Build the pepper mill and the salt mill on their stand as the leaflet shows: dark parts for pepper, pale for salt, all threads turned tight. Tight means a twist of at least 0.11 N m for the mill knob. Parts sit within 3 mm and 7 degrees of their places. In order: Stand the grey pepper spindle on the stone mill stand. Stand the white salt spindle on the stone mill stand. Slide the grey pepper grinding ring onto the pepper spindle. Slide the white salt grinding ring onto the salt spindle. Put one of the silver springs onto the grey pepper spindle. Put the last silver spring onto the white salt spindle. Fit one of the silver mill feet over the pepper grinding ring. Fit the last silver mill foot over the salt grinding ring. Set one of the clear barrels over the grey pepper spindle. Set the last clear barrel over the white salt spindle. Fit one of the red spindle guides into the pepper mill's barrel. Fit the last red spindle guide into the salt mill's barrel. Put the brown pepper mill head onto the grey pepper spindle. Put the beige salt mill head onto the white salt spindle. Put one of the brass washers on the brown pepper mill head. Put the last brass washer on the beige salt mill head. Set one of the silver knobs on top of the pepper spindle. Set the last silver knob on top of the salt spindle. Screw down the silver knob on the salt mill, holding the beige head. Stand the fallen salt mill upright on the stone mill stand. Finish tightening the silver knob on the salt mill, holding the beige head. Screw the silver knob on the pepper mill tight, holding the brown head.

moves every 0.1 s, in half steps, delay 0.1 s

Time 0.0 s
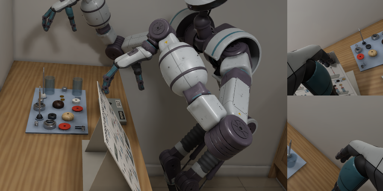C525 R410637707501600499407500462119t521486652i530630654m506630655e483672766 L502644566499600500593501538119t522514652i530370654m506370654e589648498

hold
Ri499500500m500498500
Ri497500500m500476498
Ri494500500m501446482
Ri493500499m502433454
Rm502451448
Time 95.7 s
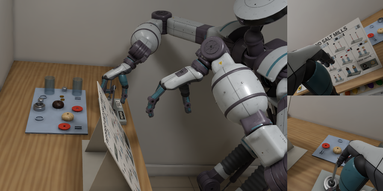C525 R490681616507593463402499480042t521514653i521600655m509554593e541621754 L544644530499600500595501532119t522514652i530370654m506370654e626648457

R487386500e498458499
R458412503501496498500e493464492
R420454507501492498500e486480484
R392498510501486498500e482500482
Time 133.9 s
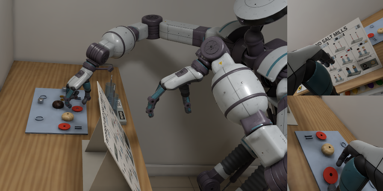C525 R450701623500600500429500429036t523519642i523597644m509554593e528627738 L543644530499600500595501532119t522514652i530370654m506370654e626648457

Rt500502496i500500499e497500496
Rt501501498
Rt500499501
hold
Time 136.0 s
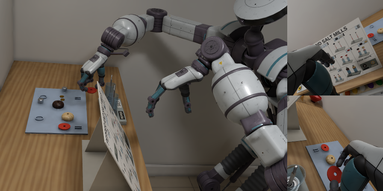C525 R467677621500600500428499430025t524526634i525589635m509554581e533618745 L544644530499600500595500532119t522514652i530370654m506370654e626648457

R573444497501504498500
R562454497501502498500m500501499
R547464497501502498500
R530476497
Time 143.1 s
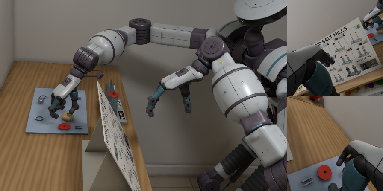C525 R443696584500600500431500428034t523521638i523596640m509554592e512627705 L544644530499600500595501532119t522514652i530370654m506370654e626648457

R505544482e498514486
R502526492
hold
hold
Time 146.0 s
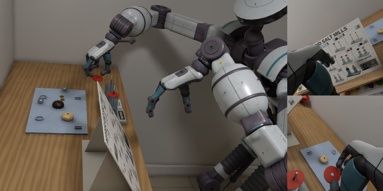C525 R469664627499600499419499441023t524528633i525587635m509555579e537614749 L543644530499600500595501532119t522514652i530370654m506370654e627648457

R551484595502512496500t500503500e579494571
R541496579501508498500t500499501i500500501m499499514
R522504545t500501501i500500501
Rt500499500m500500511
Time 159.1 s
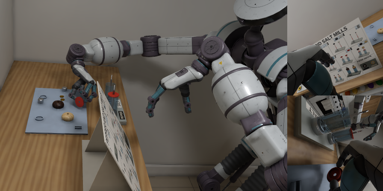C525 R452697625477573435584481449025t524527634i525589635m508556578e530652733 L544644530499600500595501532119t522514652i530370654m506370654e626648457

R496502500488490519500
R498504499491492513500
R498500499494494513500
R498502499495496511500
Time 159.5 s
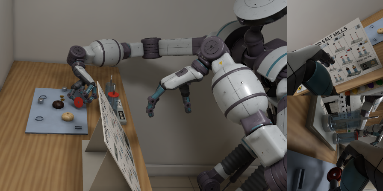C525 R451697624474564428589488457025t525527634i525589636m508556578e532655733 L544644530499600500595501532119t522514652i530370654m506370654e626648457

R498502499493496510500
R498502499493494510500e500502500
R496502500493494510500
R496500500495494511500
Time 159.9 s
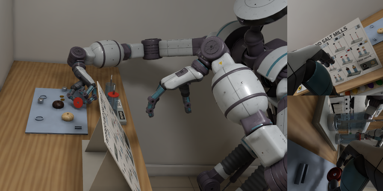C525 R451697624472559424592493461025t525527634i525589636m508556578e532656733 L544644530499600500595501532119t522514652i530370654m506370654e626648457

R498502499494494508500
R498500499494494508500
R498502499494496508500
R496502498496496509500
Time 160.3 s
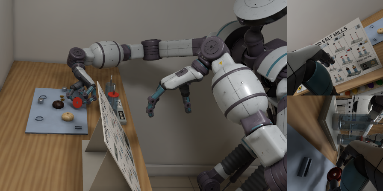C525 R450697624472554421593496464025t525527634i525589636m508556578e532657733 L544644530499600500595501532119t522514652i530370654m506370654e626648457

R498502499496496507500
hold
hold
hold
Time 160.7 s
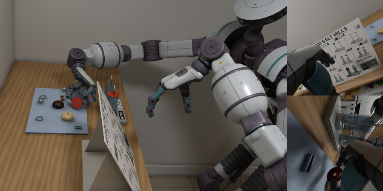C525 R450697624471551419594500466025t525527634i525589636m508556578e533658733 L544644530499600500595501532119t522514652i530370654m506370654e626648457

hold
R500506500
R500510500
R500512500
R498510499
R500508500
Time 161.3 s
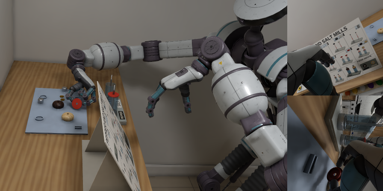C525 R450699624471551419594500466025t525527634i525589636m508556578e533659732 L544644530499600500595501532119t522514652i530370654m506370654e626648457

R500508500
R500506500
R500500500
hold
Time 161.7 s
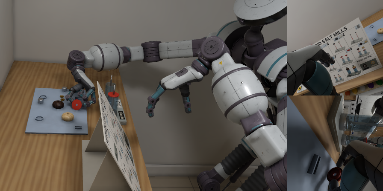C525 R450700624471550419594500466025t525528633i525589636m508556578e533660732 L544644530499600500595501532119t522514652i530370654m506370654e626648457

hold
hold
hold
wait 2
Rt500502499i500497499
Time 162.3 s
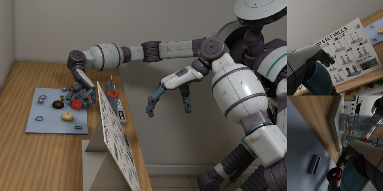C525 R450700624471551419594500466025t525528633i525589636m508556578e533660732 L544644530499600500595501532119t522514652i530370654m506370654e626648457

Rt500499500i500501500
hold
Rt500499500
Rt500497500i500503500m500499504
Rt499494505i499505504m500499507
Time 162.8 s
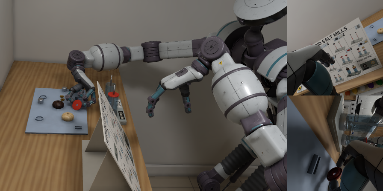C525 R450700624471551419594500466026t524527633i525590636m508556578e533660732 L544644530499600500595501532119t522514652i530370654m506370654e626648457

Rt498495505i498505505m500500507
Ri499503504m500500508
Rt499498502m500500507
Rm500499506
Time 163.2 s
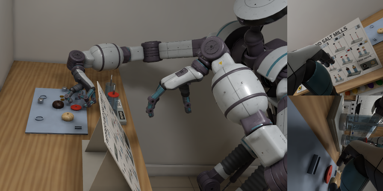C525 R450700624471551419594500466034t523521638i523596640m508555588e533660732 L544644530499600500595501532119t522514652i530370654m506370654e626648457

hold
Rt501500500m500500502
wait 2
R501496503
R503488508
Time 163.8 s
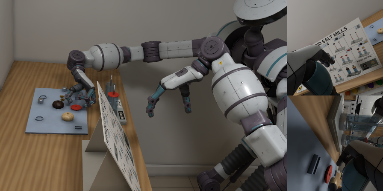C525 R450700624471551419594500466034t524520639i523596641m508554593e533660732 L544644530499600500595501532119t522514652i530370654m506370654e626648457

R506478514
R509468522
R510464525
R508466524
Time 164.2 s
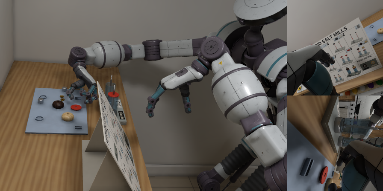C525 R451695627471551419594500466034t524520639i523596641m508554593e534658735 L544644530499600500595501532119t522514652i530370654m506370654e626648457

R504478515499504497500
R498490508501510494500
R494498504502520487500
R490498502505526482500e511488519
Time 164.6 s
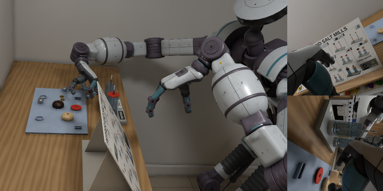C525 R451691630469552420592497462034t524520639i523596641m508554593e536656739 L544644530499600500595501532119t522514652i530370654m506370654e626648457

R490498502504530479500e512486522
R490498502504532479500
R492500503504534479500
R492498503504534479500
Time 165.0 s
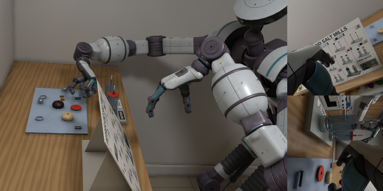C525 R449691631460559430581487443034t524520639i523596641m508554593e538654742 L544644530499600500595501532119t522514652i530370654m506370654e626648457

R492498503504532479500
R493498501504532479500
R491498500504532479500e509480518
R490496502505534478500e507476517
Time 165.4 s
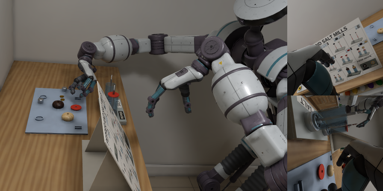C525 R447691631455568442563478426034t524520639i523596641m508554593e541652746 L544644530499600500595501532119t522514652i530370654m506370654e626648457

R493496501505532478500e507474517
R493498501504532479500
R493498501504532479500
R492498503504534479500
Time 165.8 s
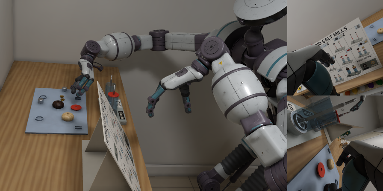C525 R445691632454576454541472413034t524520639i523596641m508554593e542647749 L544644530499600500595501532119t522514652i530370654m506370654e626648457

R492498503504532479500
R492498503504532479500
R492498503504532479500
R493498505505534478500e494464504
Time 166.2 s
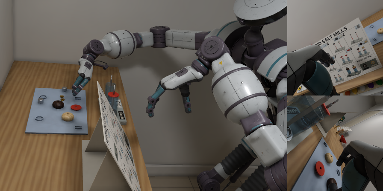C525 R443691633457584467516471406034t524520639i523596641m508554593e542643751 L544644530499600500595501532119t522514652i530370654m506370654e626648457

R496498504505534478500e494462504
R497496505505534480500
R501500507505532480500
R504498506505532478500
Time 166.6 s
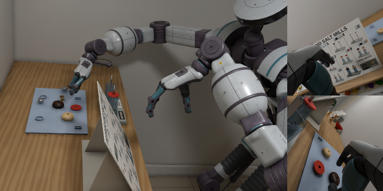C525 R443691635464591479489474404034t524520639i523596641m508554593e541636752 L544644530499600500595501532119t522514652i530370654m506370654e626648457

R504500506505532478500
R505500503505532478500
R505500503505534478500e490480493
R505498503505534478500
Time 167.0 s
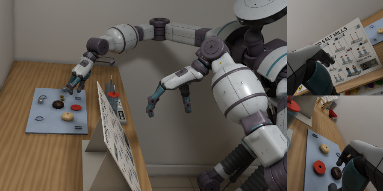C525 R444692636475596489465480409034t524520639i523596641m508554593e540632751 L544644530499600500595501532119t522514652i530370654m506370654e626648457

R507498504505534480500
R508498502505534480500
R508500502504532479500
R508498502504532479500
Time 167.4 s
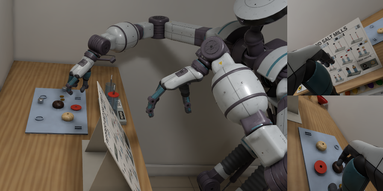C525 R446691637487599496442490419034t524520639i523596641m508554593e538629750 L544644530499600500595501532119t522514652i530370654m506370654e626648457

R508500502505526482500
R508500502505522487500e489486490
R505502503503514490500e494490495
hold
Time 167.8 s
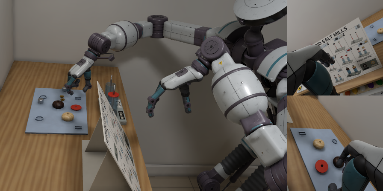C525 R448691638498600500429498430034t524520639i523596641m508554593e536628748 L544644530499600500595501532119t522514652i530370654m506370654e626648457

hold
R500500500
hold
R501502494i500500499
R500516478500498500500
